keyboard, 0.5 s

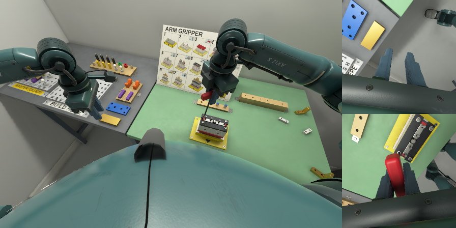R 140 361 320, 1 100 0, 41 0 -91, 17. L -249 379 273, 0 100 0, 11 0 -99, 24. Base. Head -6 55. Camera 560, 0 82 58, 100 0 0

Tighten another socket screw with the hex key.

R> r23 q7 x17
